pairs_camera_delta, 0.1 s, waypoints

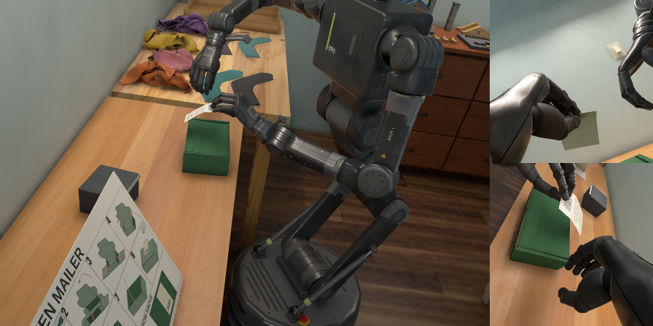R -124 -249 1542, -14 84 52, -31 46 -83, 29, tips 15 25 124, 21 69 125, 4 69 125, -13 70 122, -27 72 109. L -82 -177 1399, -91 -10 40, 14 83 54, 0, tips 15 -41 124, 20 -51 125, 4 -54 124, -12 -55 121, -27 -49 109. Base. Camera 1580, 13 -84 -53

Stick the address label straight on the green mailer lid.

R: position x=-1 y=-1 z=+0 rotation rx=+0.1 ry=+0.2 rz=-0.1 grip=+1 thumb thumb_x=+0 thumb_y=+0 thumb_z=+0 index index_x=-1 index_y=+0 index_z=+0 middle middle_x=+0 middle_y=+0 middle_z=+0 ring ring_x=+0 ring_y=+0 ring_z=+0 little little_x=+0 little_y=+0 little_z=+0 | L: position x=-2 y=+0 z=+3 rotation rx=-0.1 ry=+0.3 rz=+0.0 grip=+1 thumb thumb_x=+1 thumb_y=-7 thumb_z=-2 index index_x=+0 index_y=+6 index_z=-2 middle middle_x=+1 middle_y=+2 middle_z=+0 little little_x=+0 little_y=+0 little_z=+0 | base forward=+0 left=+0 turn_left=+0.0
